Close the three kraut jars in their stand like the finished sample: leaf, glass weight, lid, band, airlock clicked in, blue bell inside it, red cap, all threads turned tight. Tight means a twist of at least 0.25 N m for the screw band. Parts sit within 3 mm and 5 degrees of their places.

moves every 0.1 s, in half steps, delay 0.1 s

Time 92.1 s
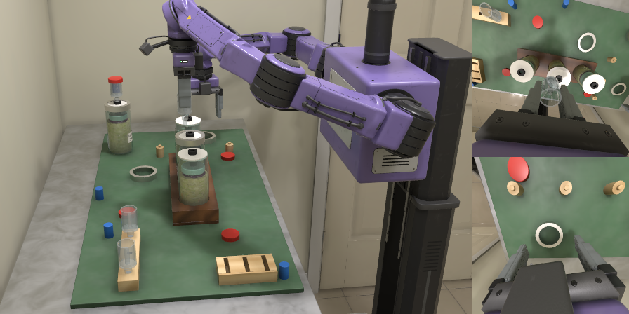C524 R475666691500600499402500479093e550610728 L471619597500600499488501599035e521584533

R500538504503520501500 L509520524
L505512511
R501502497
hold
hold
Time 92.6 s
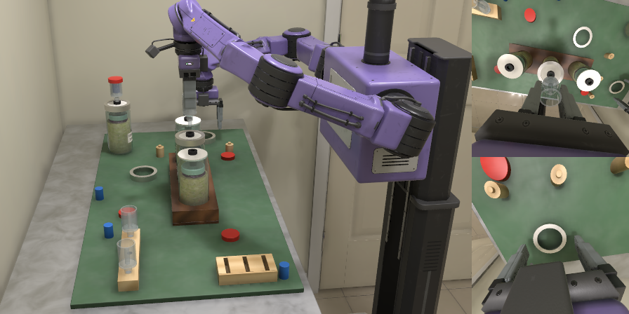C524 R475671691500600500401500487093e550611728 L472621600500600499488501599035e520585535

hold
L499500498
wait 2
R500508500 L500510500
R501518502 L500520500
R501534502 L500526500
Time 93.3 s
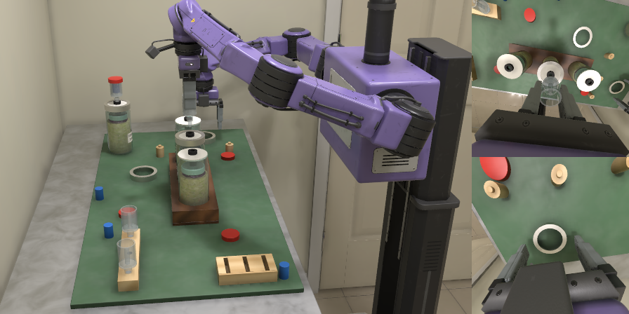C524 R475673691500600500401500487093e550611728 L472623600500600500488500599035e520586534

R503542501 L500524500
R502540499 L500522500
R502530499 L500518500
R500516500
hold
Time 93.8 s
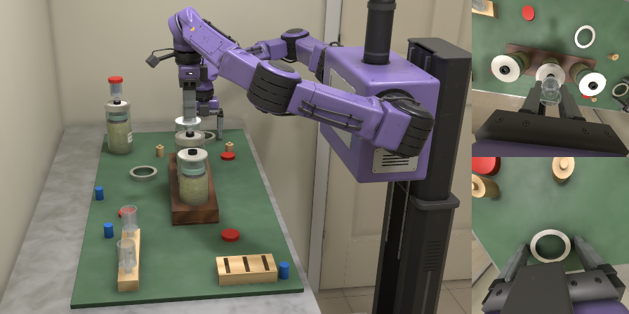C524 R475681691500600500401500487093e549612728 L472628600500600499488501599035e519588533

hold
hold
R500500500500500500460
R500500500500500500460
R500500500500500500460
R500500500500500500490
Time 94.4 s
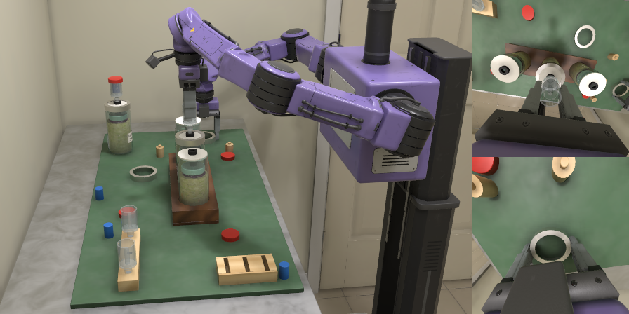C524 R475681691500600500401500487074e549612728 L472628600500600500488500599035e519588533

R502500499500500500490
R502500499500500500490
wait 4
L500506500
L500512500
L499518498
L499520498
L500522500e496518495
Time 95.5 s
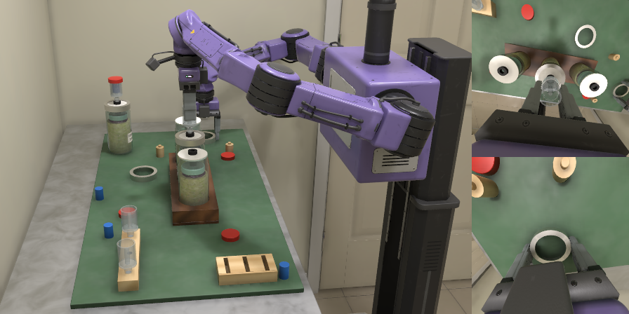C524 R475681691500600500401500487074e549612728 L472630600500600500488500599035e519589533

L500526500
L500532500
L499536498
R496502500 L497536499
L497534499
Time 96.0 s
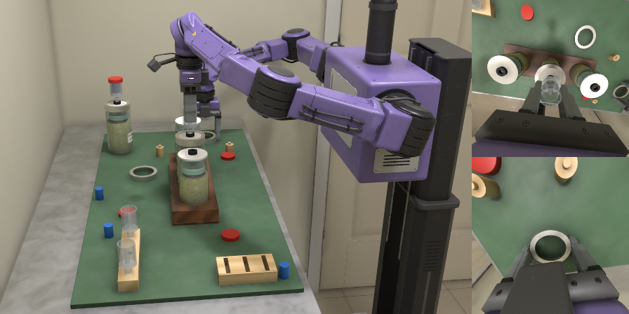C524 R476680691500600500401500487074e549612728 L472630600499600500488500599035e519591532

L498526501
L498516501
L498506501
L497498499
L499496498
